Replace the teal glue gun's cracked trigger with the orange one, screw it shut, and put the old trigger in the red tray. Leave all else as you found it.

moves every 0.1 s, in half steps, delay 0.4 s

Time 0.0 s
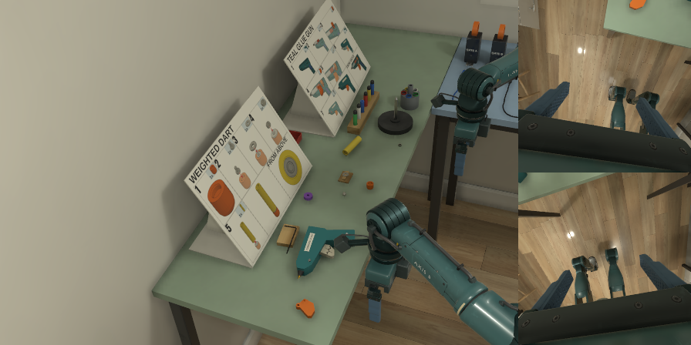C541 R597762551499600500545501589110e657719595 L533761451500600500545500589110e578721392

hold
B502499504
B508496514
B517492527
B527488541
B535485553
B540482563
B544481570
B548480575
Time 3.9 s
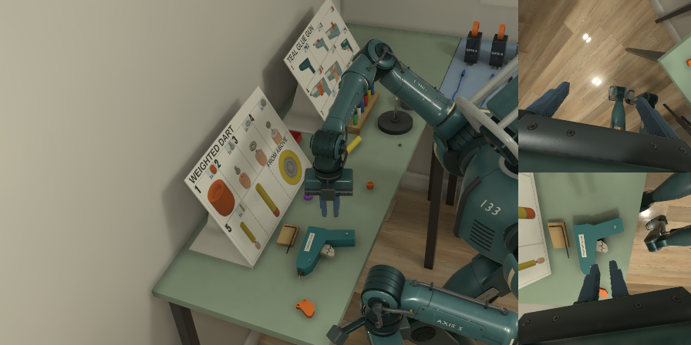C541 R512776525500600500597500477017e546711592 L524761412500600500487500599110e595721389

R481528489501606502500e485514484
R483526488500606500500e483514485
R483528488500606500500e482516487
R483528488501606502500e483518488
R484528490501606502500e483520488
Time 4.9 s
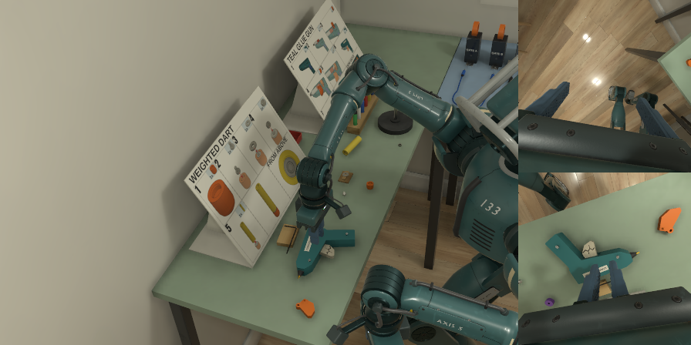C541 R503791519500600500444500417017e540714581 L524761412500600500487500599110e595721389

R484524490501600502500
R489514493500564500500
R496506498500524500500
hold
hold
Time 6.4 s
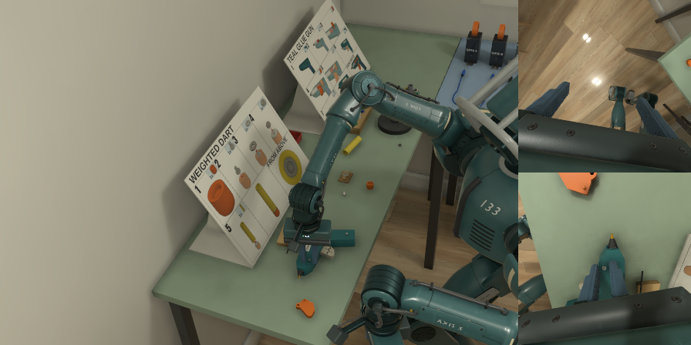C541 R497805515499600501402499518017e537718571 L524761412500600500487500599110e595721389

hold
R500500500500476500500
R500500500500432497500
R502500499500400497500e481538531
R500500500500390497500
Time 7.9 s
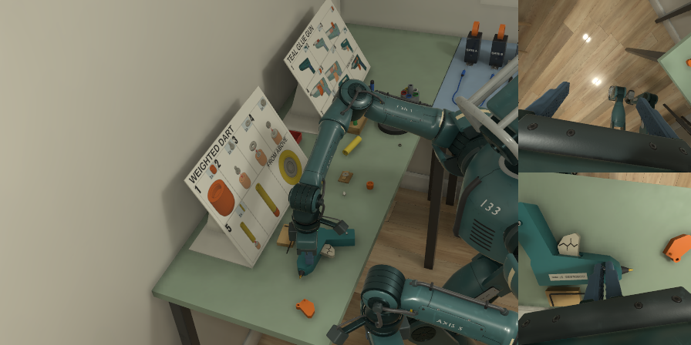C541 R497805515499600500498500400006e531731579 L524761412500600500487500599110e595721389

R500502500499388498500
R500502500499388498500
R500502500500388500500
R500502500502388499500e497508500
R500502500502388499500
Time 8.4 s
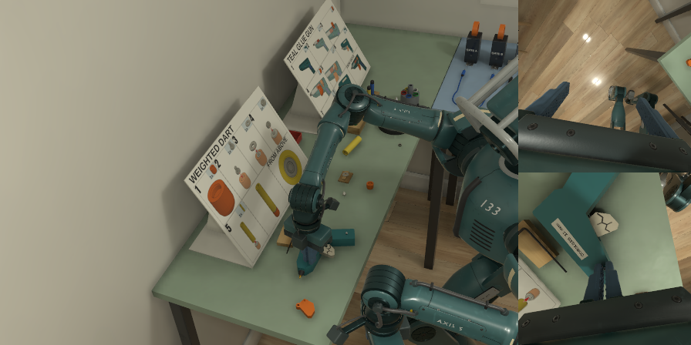C541 R497805515500600500584501446006e530735581 L524761412500600500487500599110e595721389

R500502500500388497500
R500502500500388497500
R499502498500388497500
R499502498499388498500
R500502500499388498500e498508501
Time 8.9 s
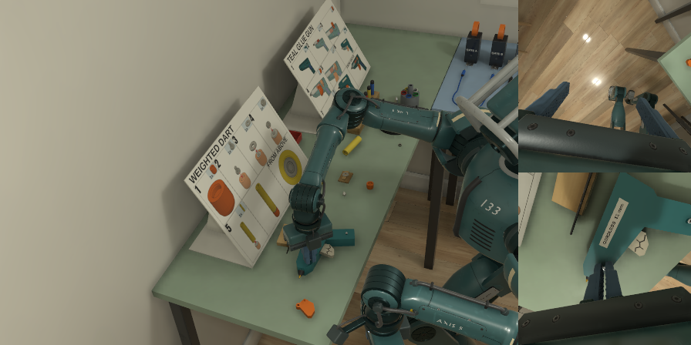C541 R497805515499600501590501543006e529739582 L524761412500600500487500599110e595721389

R500502500500388500500
R500502500502388499500
R500502500502386499500
R502502499500388497500
R500502497499412498500
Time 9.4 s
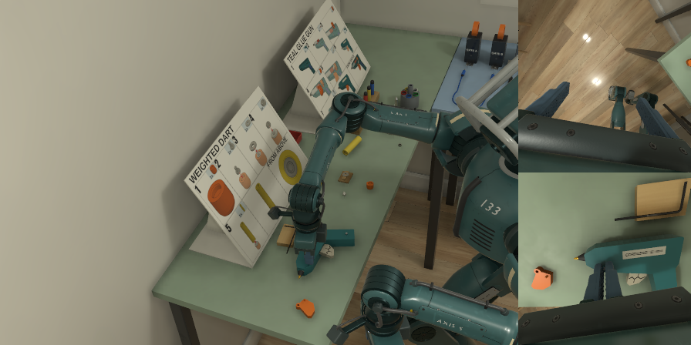C541 R497805515500600500511500599006e529743583 L525761412500600500487500599110e595721389

R500502497500456500500
R500502500500488500500
hold
R500502500
hold
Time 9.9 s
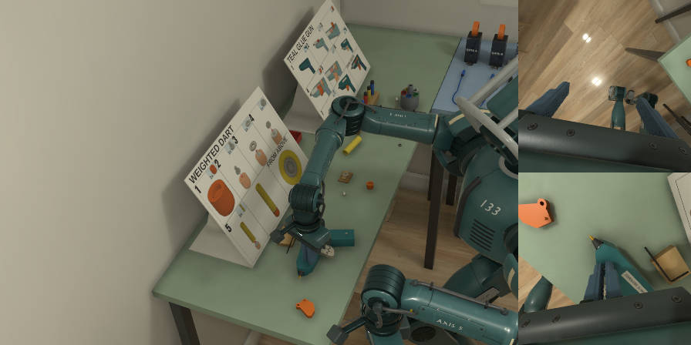C541 R497805515499600500429499571006e528746583 L524761412500600500487500599110e595721389

R500500500500524500510e500492497
R500500500500568500507
R500498500500600500500
R500498500500610503500
R500498500500612503500e503482497
R500498500498612501500
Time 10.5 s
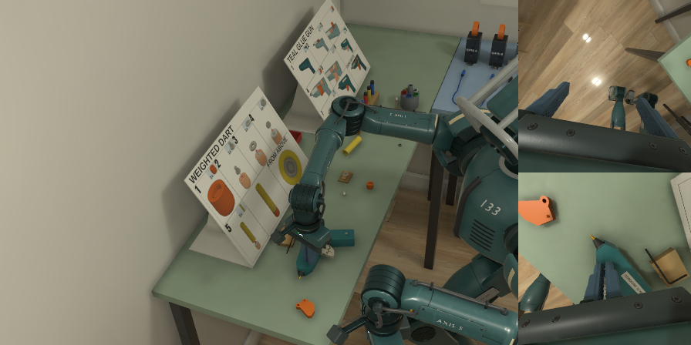C541 R497805515499600500432499574008e528745583 L524761412500600500487500599110e595721389

R500498500498612501500
R500500500498612501500
R500500500501612502500
R500500500501612502500e502484493
R500500500498612501500
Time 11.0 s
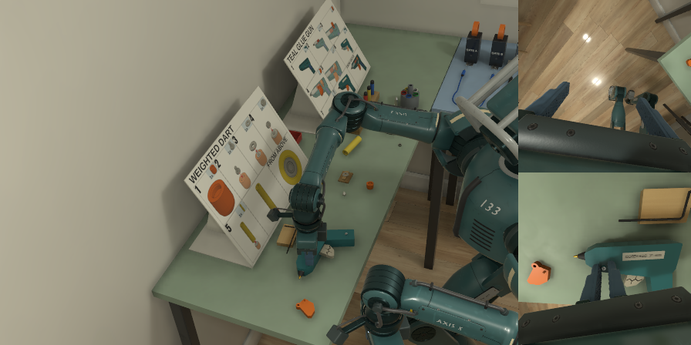C541 R497805515499600500522500598013e529742583 L524761412500600500487500599110e595721389

R500500500498612501500
R500500500498612501500
R499500498500612503500e505480493
R500500500501612502500
R500500500500612500500
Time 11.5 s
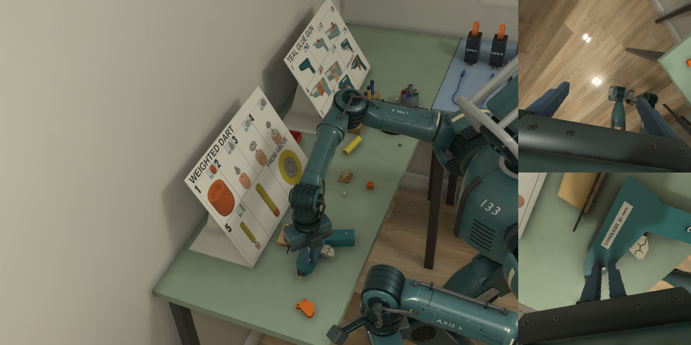C541 R497804515499600500594501533013e529739582 L524761412500600500487500599110e595721389

R498500501498612501500
R500500500500612503500
R500500500501612502500e507476489
R500500500498612501500
R500498500498612501500
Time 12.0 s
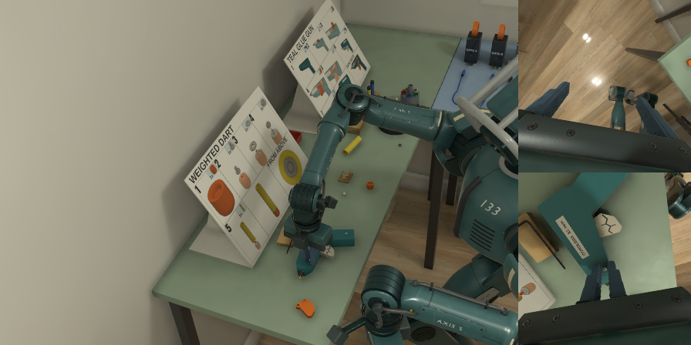C541 R497805515499600501578501437013e530735581 L524761412500600500487500599110e595721389

R501500502500612500500
R500500500501612502500
R500500500500610503500
R500500500500612503500e509474485
R500500500498612501500
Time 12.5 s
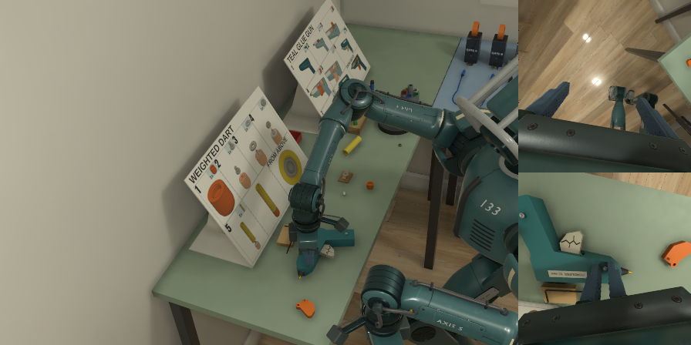C541 R497805515499600500487500401013e532730579 L524761412500600500487500599110e595721389

R500500500500612500500
R500502500500612500500
R500502500498588501487
R500500500500542500500
R500500500500486500500
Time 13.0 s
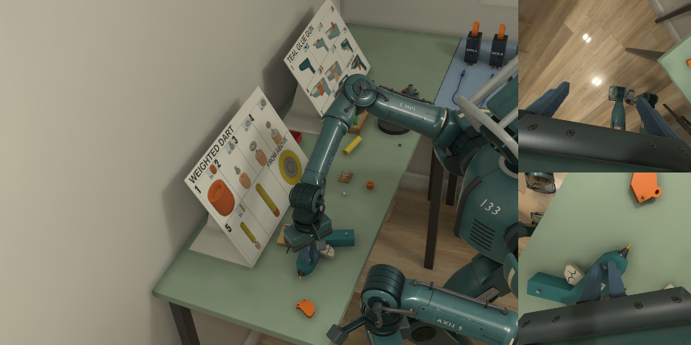C541 R497805515499600500409499459013e534724576 L524761412500600500487500599110e595721389

R500500500500432500500
R500500500502400499500
R500500500502388499500
R500500500500388497500
R500500500500388497500e494518512
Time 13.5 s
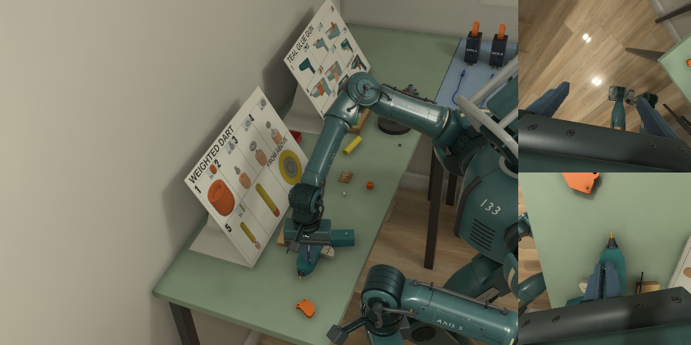C541 R497805515499600500401499511006e535722574 L524761412500600500487500599110e595721389

R500500500500388497500
R500500500500390500500
R500500500500390500500
R500500500499388498500
R500500500500388497500
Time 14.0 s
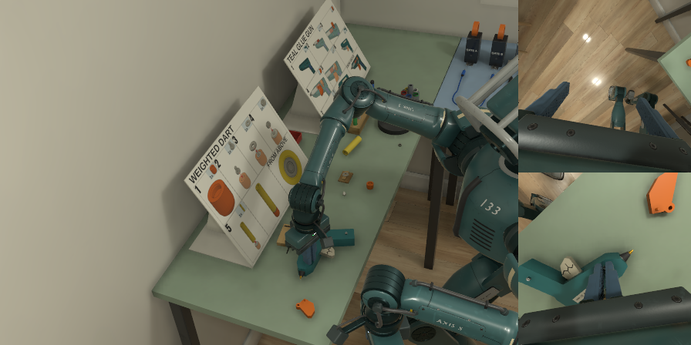C541 R497805515500600501435500424006e532728577 L524761412500600500487500599110e595721389

R500500500502388499500e497514505
R500500500502388499500
R500500500500388497500
R500500500500388497500
R500500500499388498500
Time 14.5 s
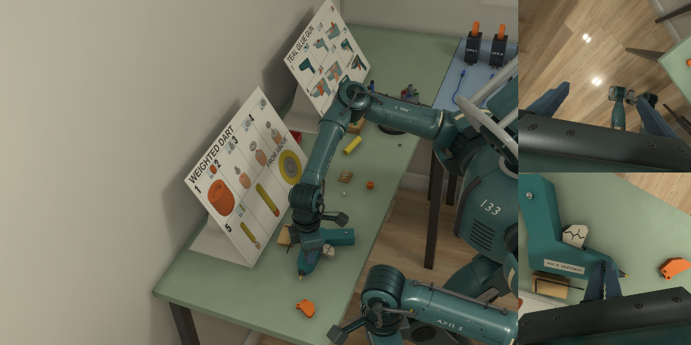C541 R497805515499600500529500404006e531733580 L524761412500600500487500599110e595721389

R500500500499388498500e498510504
R502502499502388499500
R500502500502390499500
R500502500500388497500
R500502500500388497500
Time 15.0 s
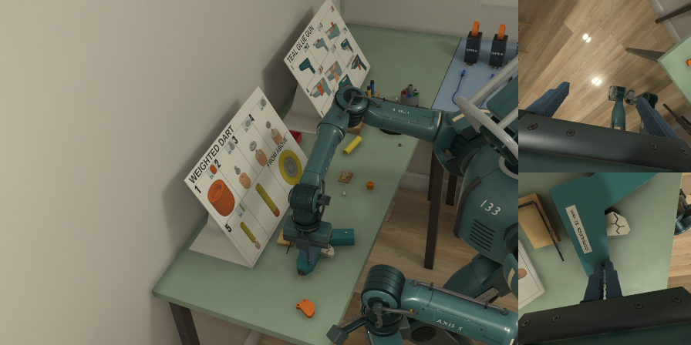C541 R497805515499600500597501474006e530738582 L524761412500600500487500599110e595721389

R500502500499388498500e498508504
R500502500499388498500
R500502500502388499500
R500502500502388499500
R500502500500388497500
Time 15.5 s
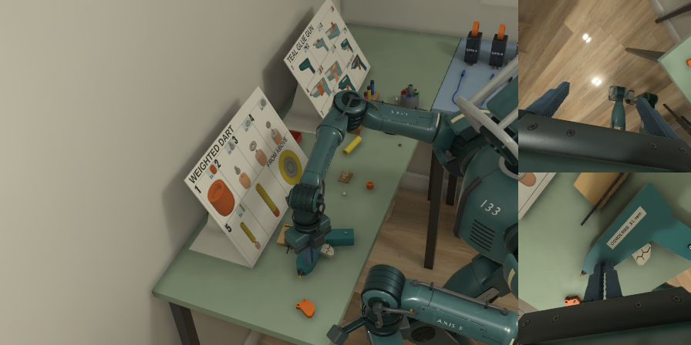C541 R497805515499600501573500569006e529741582 L524761412500600500487500599110e595721390

R500502500500388497500
R502502499500388497500
R500502497500412500500e500502500
R500502497500456500500
hold
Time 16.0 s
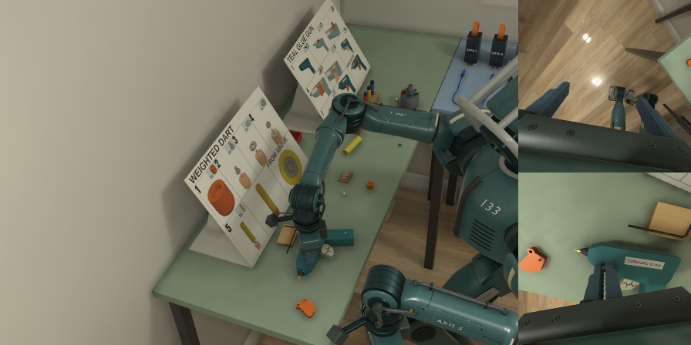C541 R497805515499600500480499598006e528744583 L524761412500600500487500599110e595721389

R500502500
hold
R500500500500524500510
R500498500500568500507
R500498500498600501500
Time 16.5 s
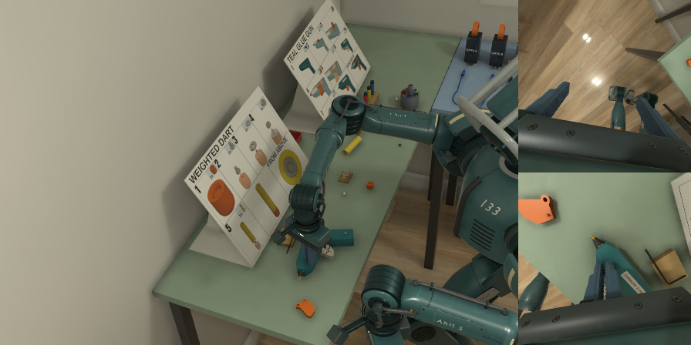C541 R497805515499600501428499569006e528745583 L525761412500600500487500599110e595721389

R500498500498612501500
R500500500500612503500e502484496
R500500500501612502500
R500498500498612501500
R500500500498614501500
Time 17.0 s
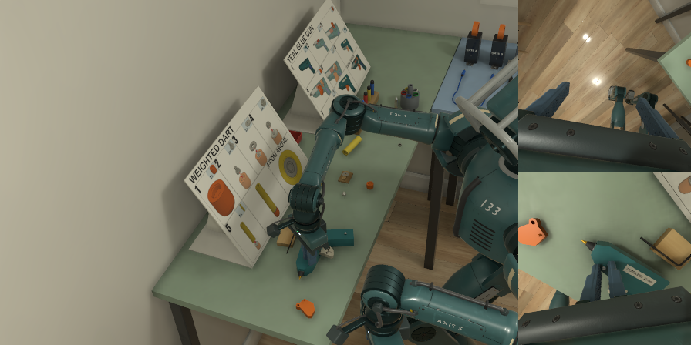C541 R497805515499600500462499592013e528744583 L524761412500600500487500599110e595721389

R500500500498612501500
R500500500500612500500e503484495
R500500500501612502500
R500498500500612503500
R500500500500612503500
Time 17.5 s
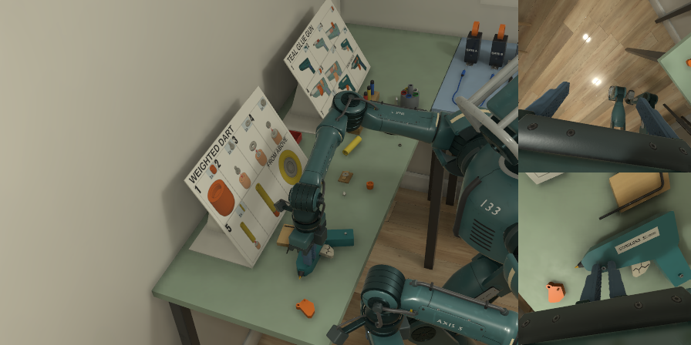C541 R497804515499600500559500581013e529741583 L524761412500600500487500599110e595721389

R498500501498612501500
R499500498498612501500e503482495
R500500500498612501500
R500500500501612502500
R500500500501612502500
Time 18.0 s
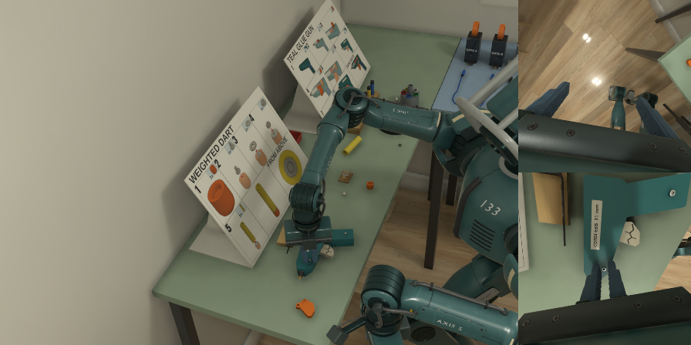C541 R497804515499600501600501493013e530738582 L524761412500600500487500599110e595721390

R500500500498612501500e507478492
R501500502498612501500
R500500500498612501500
R500500500501612502500
R500500500501612502500
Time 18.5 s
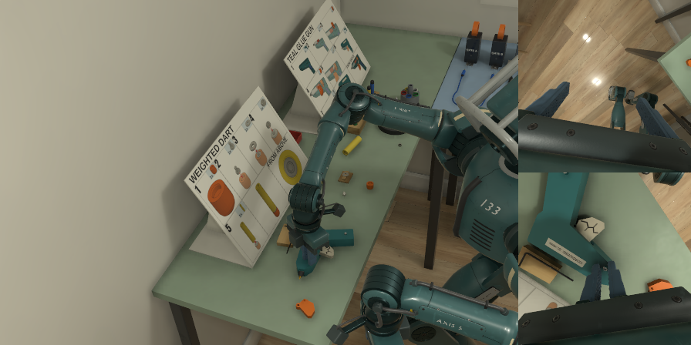C541 R497804515499600501546501411013e531734580 L524761412500600500487500599110e595721389

R500498500498612501500
R500500500498612501500e510474487
R500500500500612500500
R500500500500612500500
R500500500500614503500
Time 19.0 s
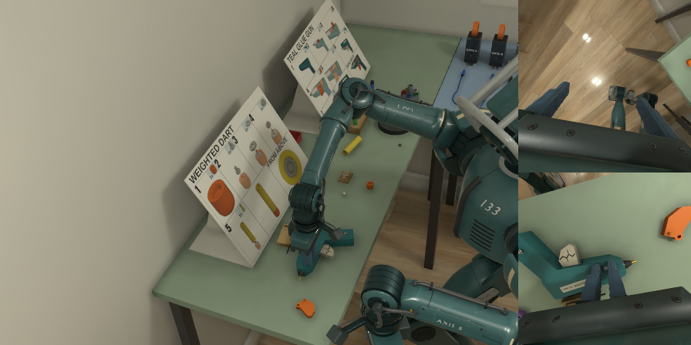C541 R497805515499600501449500414013e532728578 L524761412500600500487500599110e595721389

R500502500501586502487
R500502500500542500500
R500500500500486500500
R500500500499432498500
R500500500500400497500
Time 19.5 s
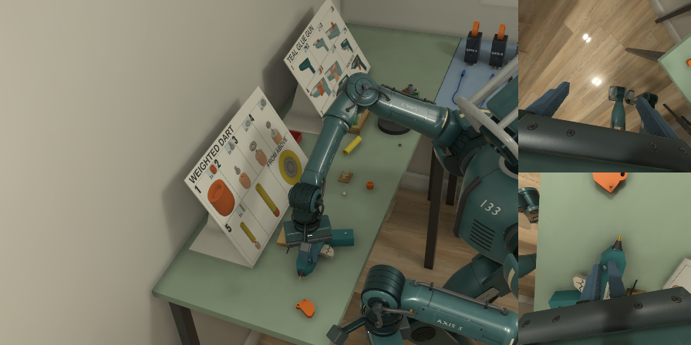C541 R497805515499600500400499498013e535722574 L524761412500600500487500599110e595721389

R500500500502390499500
R500500500500388500500
R500500500499388498500
R500500500500388497500
R500500500502388499500
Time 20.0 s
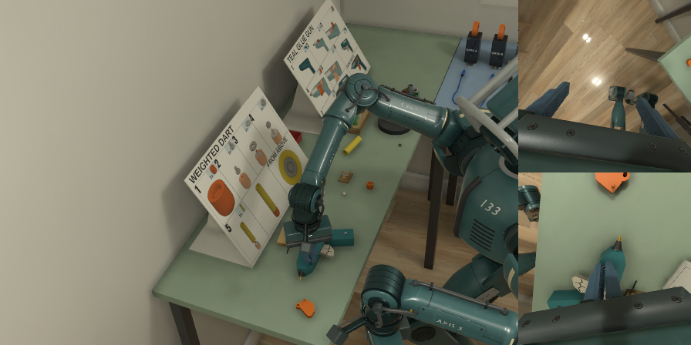C541 R497805515500600500403500476005e534724575 L524761412500600500487500599110e595721389

R500500500500388500500e496514508
R500500500499388498500
R502500499500390497500
R500500500502388499500
R500500500502388499500
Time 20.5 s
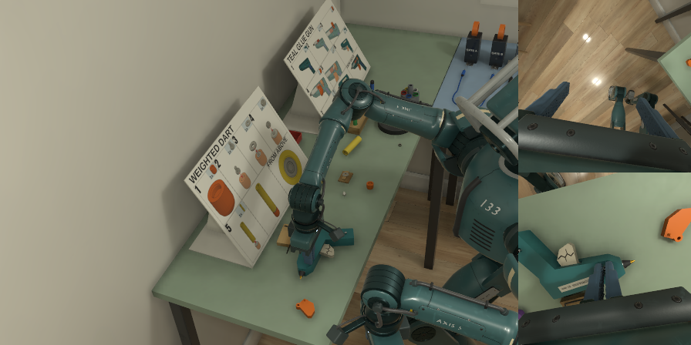C541 R497805515499600501470500405005e532730579 L524761412500600500487500599110e595721389

R500500500499388498500
R500500500500390497500e497512505
R500502500502388499500
R502502499502388499500
R500502500499388498500
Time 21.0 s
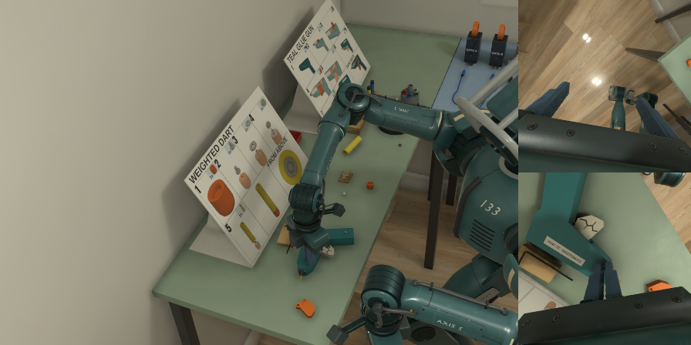C541 R497805515499600501565501424005e530735581 L524761412500600500487500599110e595721390

R500502500500388497500
R500502500500388497500e498510501
R500502500500388497500
R500502500499388498500
R500502500500388500500
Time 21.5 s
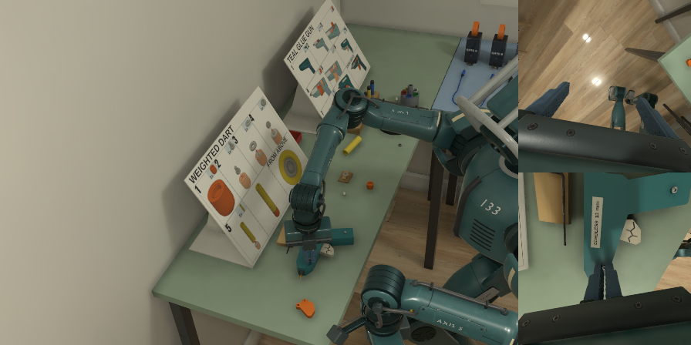C541 R497805515499600500599501515005e529739582 L524761412500600500487500599110e595721389

R500502500502388499500
R500502500502388499500e498508501
R500502500500388497500
R500502500500388497500
R499502498500388497500
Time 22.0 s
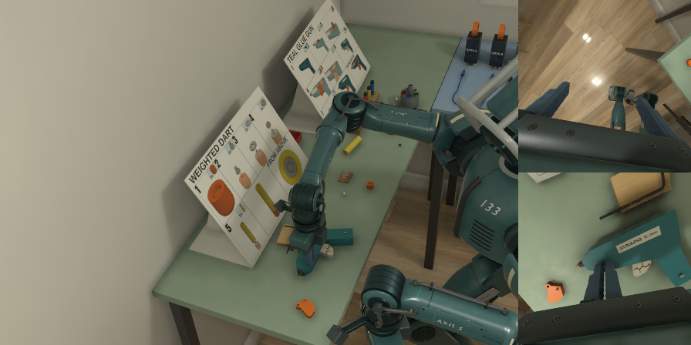C541 R497805515499600500540500592005e529742583 L524761412500600500487500599110e595721389

R500502497500412500500
R502502499500456500500
hold
R500502500
hold
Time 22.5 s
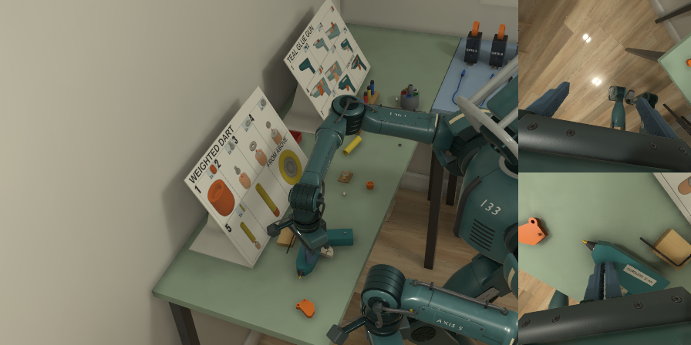C541 R497805515500600501443499582005e528745583 L524761412500600500487500599110e595721389

R500500500500524500510e502492499
R500500500500566500508
R500498500500600500500
R500496500498610501500
R500498500500612503500e503486500
